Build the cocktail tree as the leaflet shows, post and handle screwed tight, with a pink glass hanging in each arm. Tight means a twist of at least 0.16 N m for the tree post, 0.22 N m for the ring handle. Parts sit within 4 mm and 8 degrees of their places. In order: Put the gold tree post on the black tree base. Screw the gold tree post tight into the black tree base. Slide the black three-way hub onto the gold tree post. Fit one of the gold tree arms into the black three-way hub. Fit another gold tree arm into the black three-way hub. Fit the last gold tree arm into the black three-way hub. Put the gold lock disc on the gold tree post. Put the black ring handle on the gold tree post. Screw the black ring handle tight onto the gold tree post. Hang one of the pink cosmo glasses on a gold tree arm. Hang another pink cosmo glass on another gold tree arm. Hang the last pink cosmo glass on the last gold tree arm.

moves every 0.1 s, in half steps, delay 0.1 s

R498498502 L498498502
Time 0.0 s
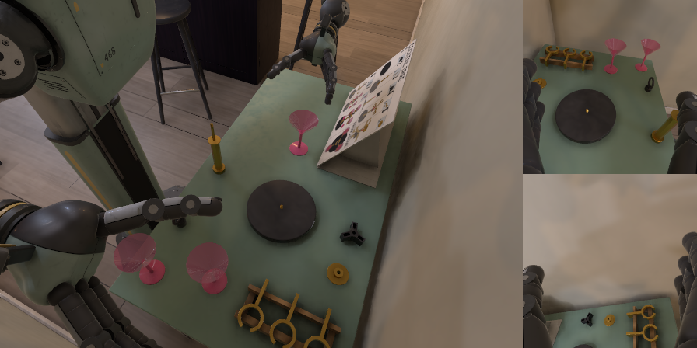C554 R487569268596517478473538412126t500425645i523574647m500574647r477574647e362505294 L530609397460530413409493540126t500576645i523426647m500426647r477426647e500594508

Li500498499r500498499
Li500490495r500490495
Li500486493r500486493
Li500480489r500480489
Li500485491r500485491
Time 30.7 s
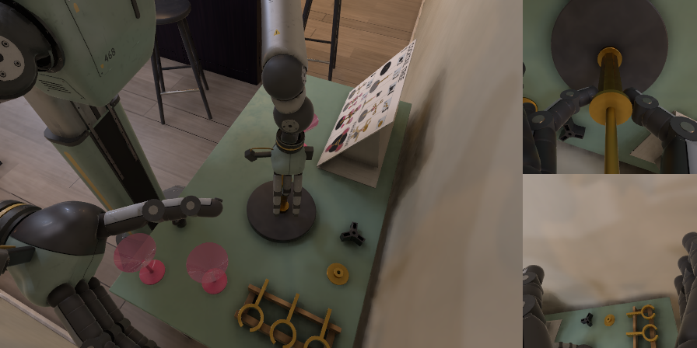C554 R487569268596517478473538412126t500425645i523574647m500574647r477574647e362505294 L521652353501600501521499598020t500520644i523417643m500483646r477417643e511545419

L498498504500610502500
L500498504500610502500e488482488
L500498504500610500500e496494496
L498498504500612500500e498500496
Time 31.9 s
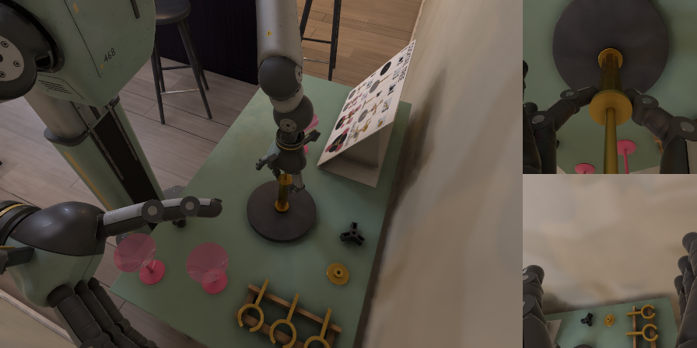C554 R487569268596517478473538412126t500425645i523574647m500574647r477574647e362505294 L521652354501600500540500408020t500520644i523419644m500483646r477419644e509540418

L500498504500612500500e498502494
L500498502500612500500e500504496
L500498502500610500500e500504498
L500498504500612500500e498502496
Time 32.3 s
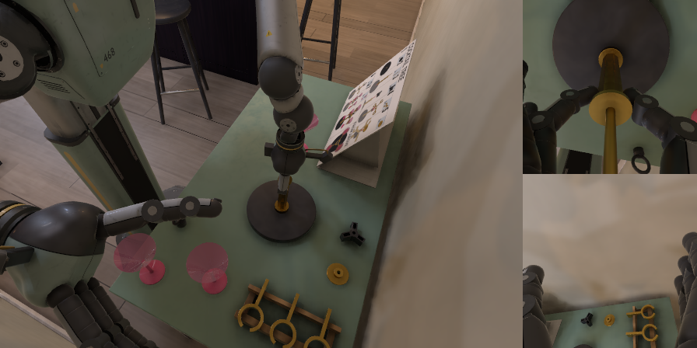C554 R487569268596517478473538412126t500425645i523574647m500574647r477574647e362505294 L521652354501600500458500409020t500520644i523419644m500483646r477419644e509540418

L500498504502610500500e496500494
L500498502502602500500
L500498502500578500500
L500498504500550500500t500491497m500513495
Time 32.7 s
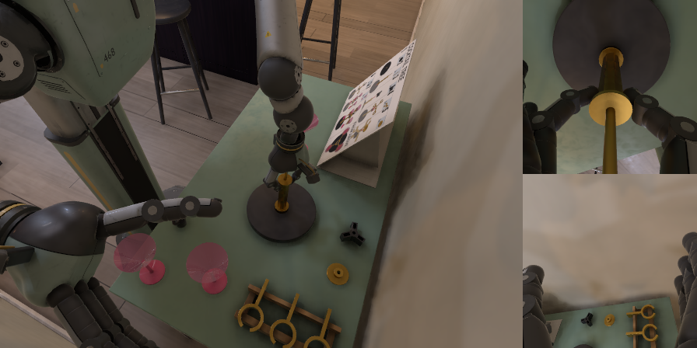C554 R487569268596517478473538412126t500425645i523574647m500574647r477574647e362505294 L521653354501600501407501464020t500520644i523419644m500483646r477419644e507538417

L500498504500522500500t500499500m500502500
Lt500501500m500499500
hold
L498498504t500500499m500499500
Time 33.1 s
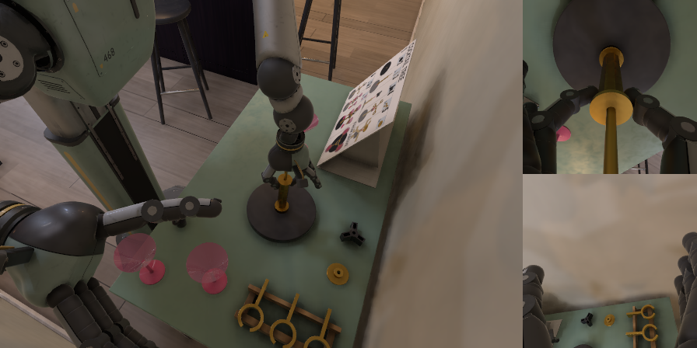C554 R487569268596517478473538412126t500425645i523574647m500574647r477574647e362505294 L522652354501600500402501479024t500523645i523419644m500481646r477419644e507537416

Lt500500499m500499500
L498498502t500503500m500496500
Lt500508500i500490494m500491500r500490494
Lt500510500i500487492m500491500r500487492
Lt500506500i500487491r500487491
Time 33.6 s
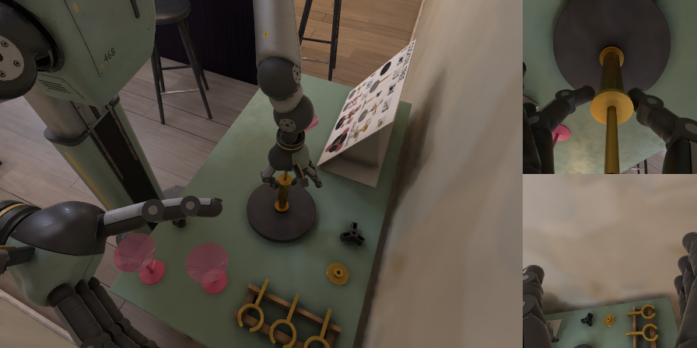C554 R487569268596517478473538412126t500425645i523574647m500574647r477574647e362505294 L522652354501600500402501479037t500529645i523413640m500474646r477413640e507537416

Li500487491r500488491
Li500490492m500498500r500490492
Li500493494
Li500497497r500495496
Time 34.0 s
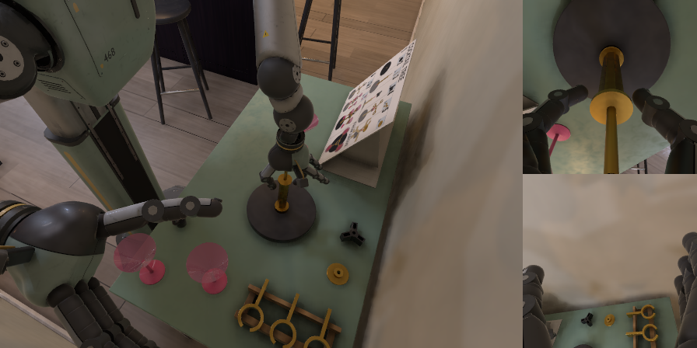C554 R487569268596517478473538412126t500425645i523574647m500574647r477574647e362505294 L521652354501600500402501479043t500531645i523400632m500471646r477401632e507537416

L498498502500492500500i500496496
L498498502500470500500i500496496
L500498504498440500500
L500498504498414500500
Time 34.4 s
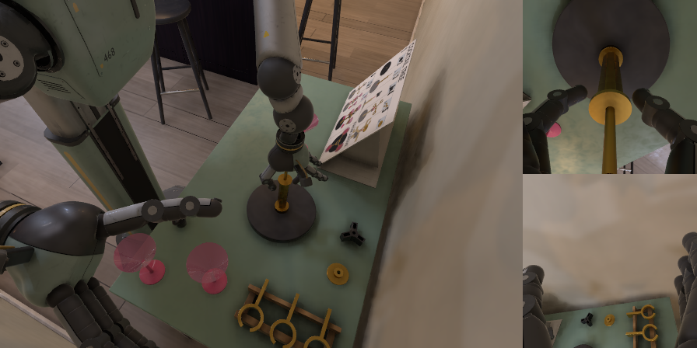C554 R487569268596517478473538412126t500425645i523574647m500574647r477574647e362505294 L521652354501600500410501457043t500531645i523402633m500471646r477397629e508539417

L498500504500396500500
L498500502500392498500
L498498502500388498500i500496496
L498498502500386498500
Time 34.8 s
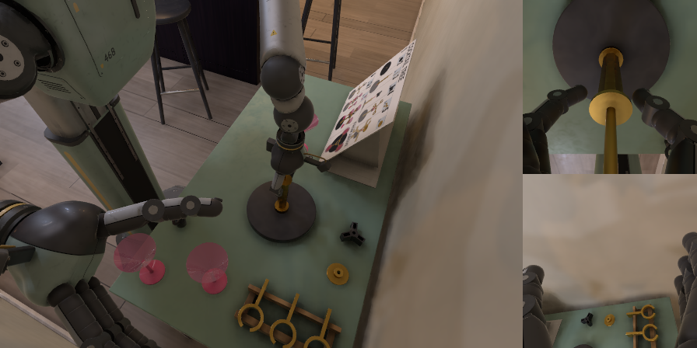C554 R487569268596517478473538412126t500425645i523574647m500574647r477574647e362505294 L521652354501600500469501405043t500531645i523402633m500471646r477397629e512546420

L498498504500388500500
L498498504498388500500
L498498502498392498500i500496496e506526504
L498500502500392498500e500514496
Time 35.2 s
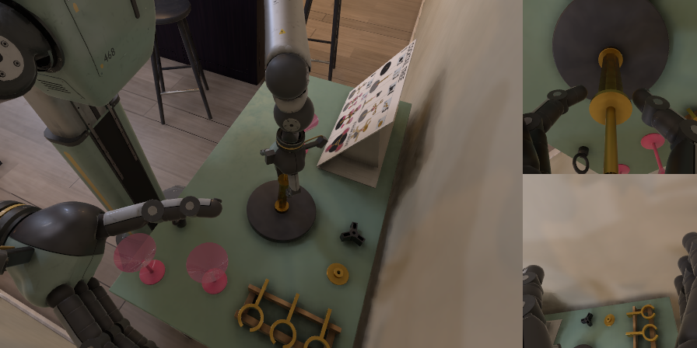C554 R487569268596517478473538412126t500425645i523574647m500574647r477574647e362505294 L521652354500600500542500409043t500531645i523402633m500471646r477397629e514552423

L498500502500390500500e498504494
L498498500500388500500e498500496
L498498502500386498500e498500496
L498498502500388498500i500496496e498502496
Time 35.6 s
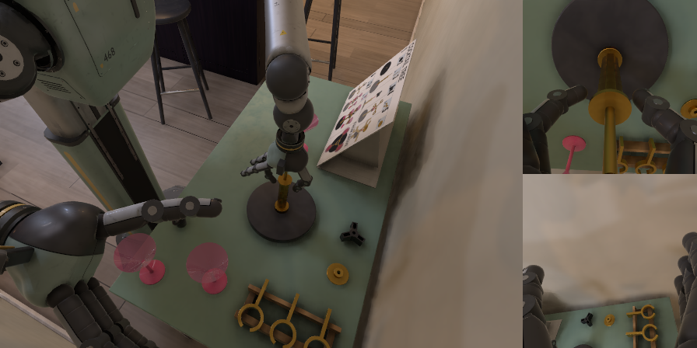C554 R487569268596517478473538412126t500425645i523574647m500574647r477574647e362505294 L521653354501600500598499481043t500531645i523403634m500471646r477397629e514553422

L498498502498390500500e498500496
L498498502498388500500e498498496
L500498502500388500500t500498500i500495495m500502500e498500496
L500498502500390500500t500496500m500504500e498500496
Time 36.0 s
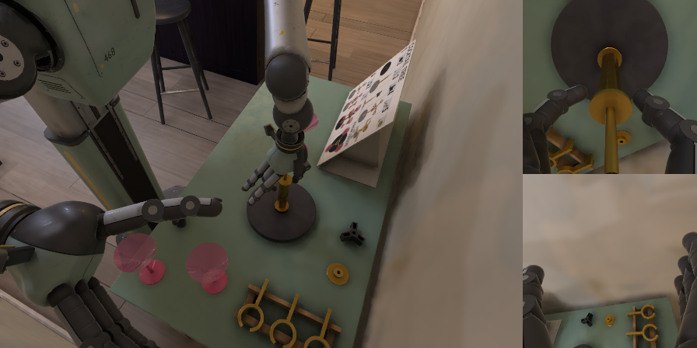C554 R487569268596517478473538412126t500425645i523574647m500574647r477574647e362505294 L521652354501600500580499560043t500531645i523403634m500471646r477397629e514553422

L498498502500398498500
L498498502500422498500t500499500m500501500e500506498
L500500504500450500500t500495499i500496497m500507498r500502502e496492494
L500498502498478500500t500498500i500495496m500501500r500500501
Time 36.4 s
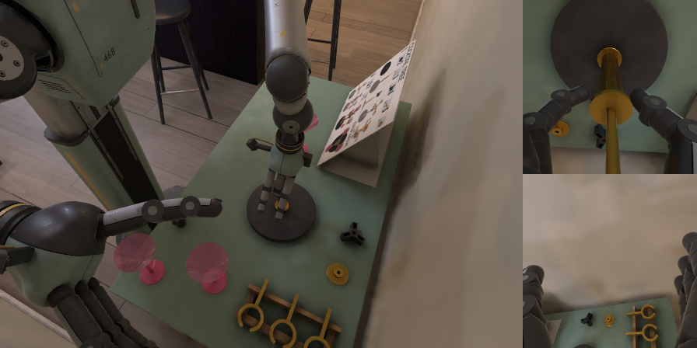C554 R487569268596517478473538412126t500425645i523574647m500574647r477574647e362505294 L521653354501600501533499594036t500528644i523402633m500475646r477398629e514553422

Lt500496499m500505499r500501501
Lt500501501m500498502r500499499
Lt500498500m500503500r500500499
Lt500501501m500498501r500498498
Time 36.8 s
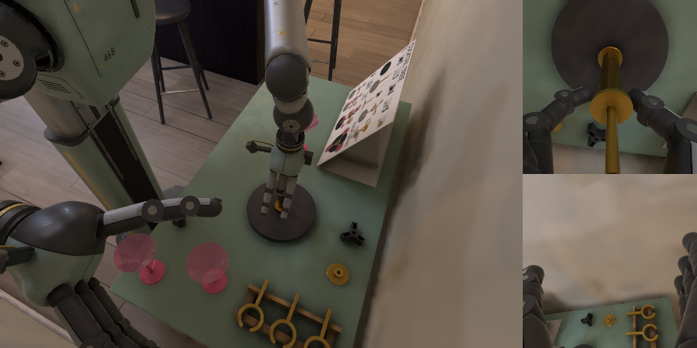C554 R487569268596517478473538412126t500425645i523574647m500574647r477574647e362505294 L521652353501600500531500595031t500526645i523399630m500477646r477400632e514553422

L498498504t500497500m500503500
Lt500496500m500504500
Lm500504500
Lt500496500m500504500
Lt500496500m500504500
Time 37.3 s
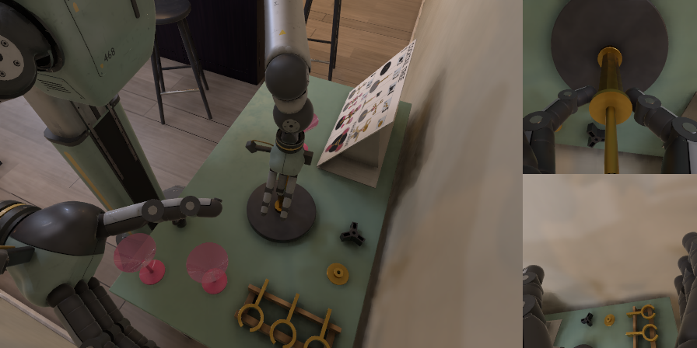C554 R487569268596517478473538412126t500425645i523574647m500574647r477574647e362505294 L521652354501600500531500595023t500522645i523399630m500481647r477400632e514553422

Lt500498500m500503499
Lt500487495i500501501m500521491r500499499
Lt500476489i500504503m500536480r500502502
Lt500471485i500507506m500542474r500506504
Li500507506r500507505
Lt500471485i500506505r500507505
L498496502500510500500i500506504r500507504
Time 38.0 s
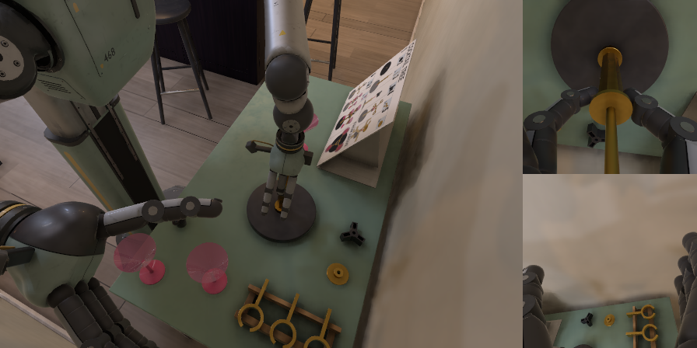C554 R487569268596517478473538412126t500425645i523574647m500574647r477574647e362505294 L521653354501600500531500595019t500520644i523405636m500483645r477407636e514553422

L498496502500532500500i500505503m500541474r500507504
L498496502500558500500r500507504
L498496504500586500500r500507504
L498496504500602500500i500497498r500507504e486468484
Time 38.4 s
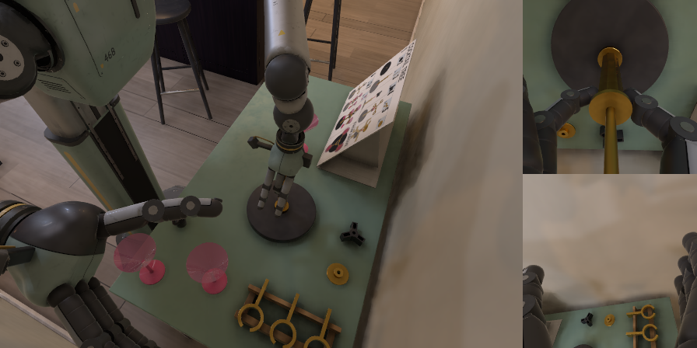C554 R487569268596517478473538412126t500425645i523574647m500574647r477574647e362505294 L521653354500600500559500581019t500520644i523415642m500483645r477414641e513550422

L498498504500606500500
L498498504500608500500t500472486r500504502
L498496504500608500500
L498496504500608500500e480466482
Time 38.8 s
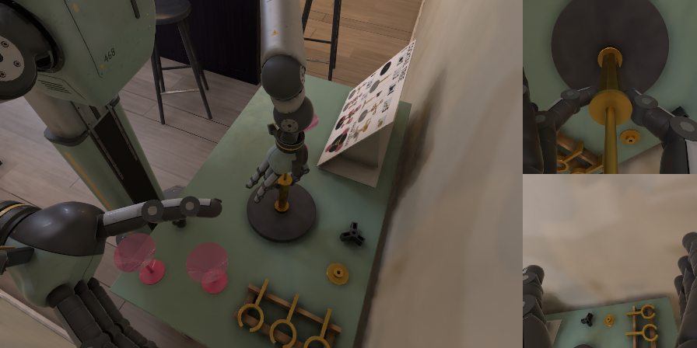C554 R487569268596517478473538412126t500425645i523574647m500574647r477574647e362505294 L521653354500600500599500512019t500520644i523414642m500483645r477421645e510543419

L498498504500608500500e486478486
L498498504500600500500e494494492
L500496504500576500500e502506500
L500496504500550500500
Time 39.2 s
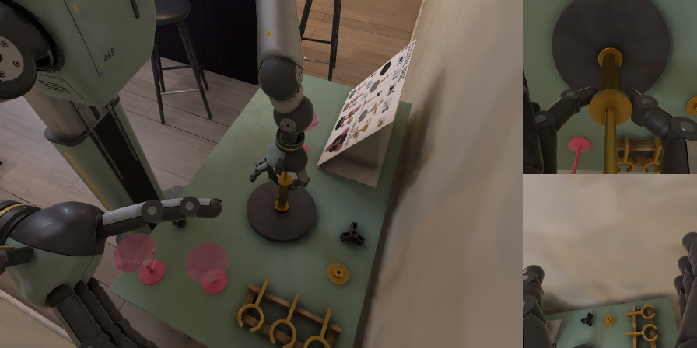C554 R487569268596517478473538412126t500425645i523574647m500574647r477574647e362505294 L521653354500600500585500447019t500520644i523414642m500483645r477421645e509540418

L500498504500522500500
hold
hold
hold
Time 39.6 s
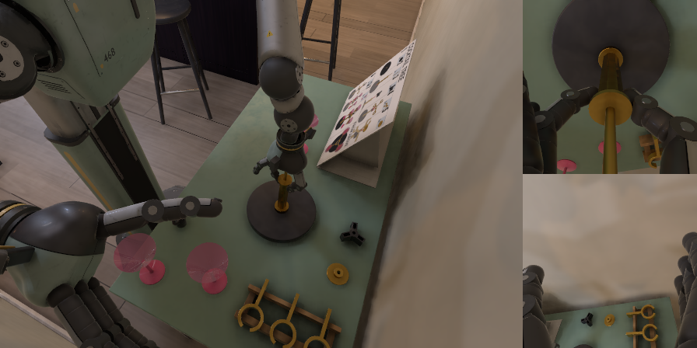C554 R487569268596517478473538412126t500425645i523574647m500574647r477574647e362505294 L521653354500600500570500429019t500520644i523414642m500483646r477421645e509540418

L498496504500514500500
L498496504500528500500e500502500
L498496504500532500500
L498496504500532500500e502506500
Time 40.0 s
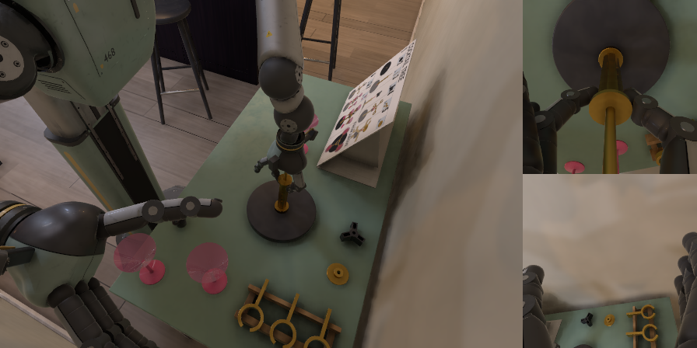C554 R487569268596517478473538412126t500425645i523574647m500574647r477574647e362505294 L521653354500600500561500421019t500520644i523414642m500483646r477421645e509540418

L498496504500532500500
L500496504498532500500
L498496504498534500500
L498496504500532500500e500504498
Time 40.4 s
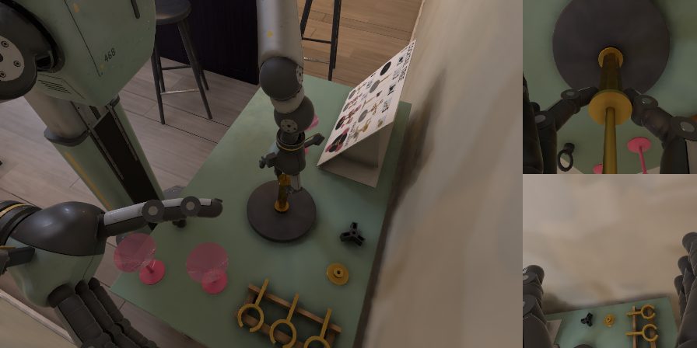C554 R487569268596517478473538412126t500425645i523574647m500574647r477574647e362505294 L521653354500600500540500408019t500520644i523414642m500483646r477421645e509540418

L498496504500532500500
L498496504500532500500
L498496504500534500500
L498496504500532500500e500502498
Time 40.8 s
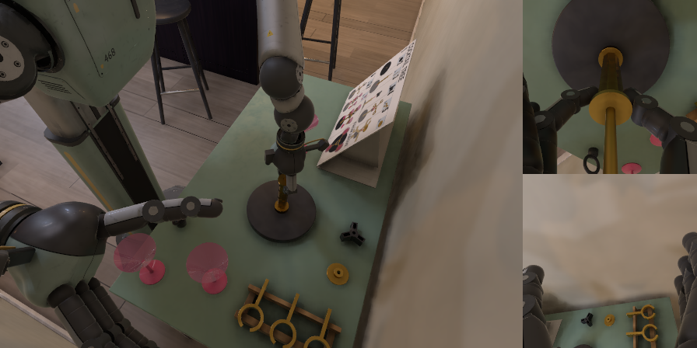C554 R487569268596517478473538412126t500425645i523574647m500574647r477574647e362505294 L521653354500600500517500401019t500520644i523414642m500483646r477421645e508539418

L498496504500524500500
L498498504500500500500
hold
hold
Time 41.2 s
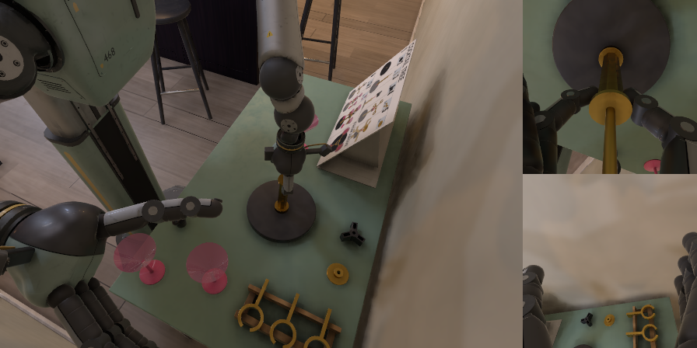C554 R487569268596517478473538412126t500425645i523574647m500574647r477574647e362505294 L521653354500600500508500400019t500520644i523414642m500483645r477421645e509540418

hold
hold
L498498504500502500500
L498498504500514500500
L498498504500526500500e502508500
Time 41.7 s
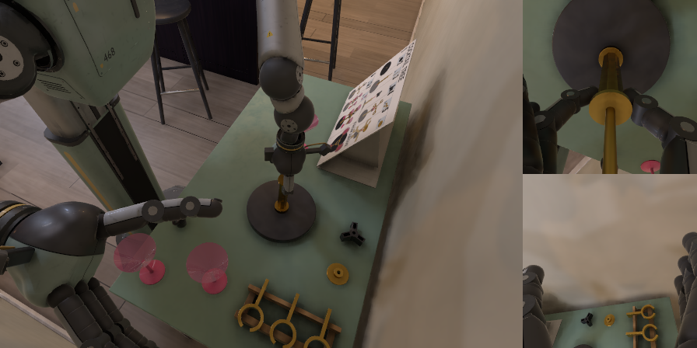C554 R487569268596517478473538412126t500425645i523574647m500574647r477574647e362505294 L521653354500600500503500400019t500520644i523414642m500483645r477421645e509540418

L498498504500530500500
L498498504500530500500
L498498504500522500500
hold
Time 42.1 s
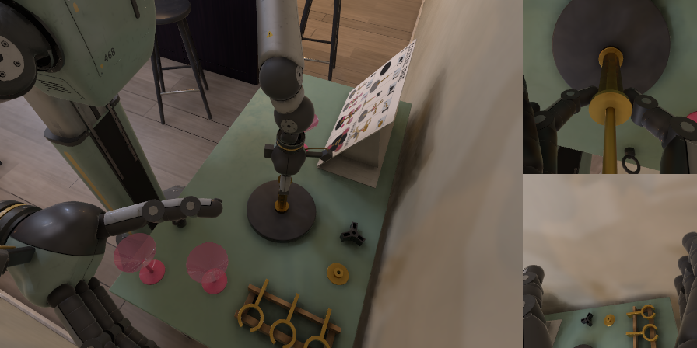C554 R487569268596517478473538412126t500425645i523574647m500574647r477574647e362505294 L521653354500600500484500401019t500520644i523414642m500483645r477421645e509540418

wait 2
Lt500485494i500499499m500523490
Lt500499500i500499500m500501500
Lt500501500m500499500
hold
Lt500500499
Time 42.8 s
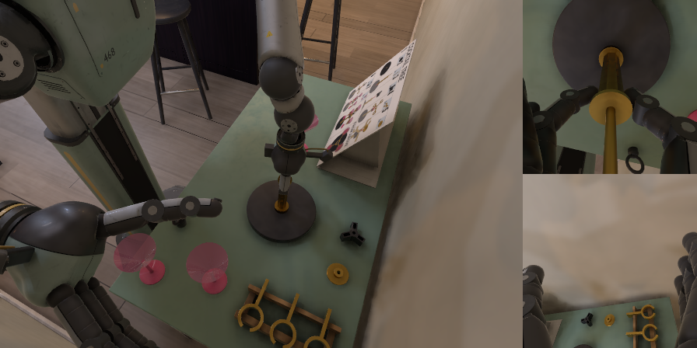C554 R487569268596517478473538412126t500425645i523574647m500574647r477574647e362505294 L521653354500600500484500401023t500522644i523414642m500481646r477421645e509540418

Lt500500499m500499500r500498499
Lt500504500m500495500r500497499
Lt500510500i500492494m500488500r500487493
Lt500512500i500489492m500490500r500486492
Lt500507501i500489492r500487492
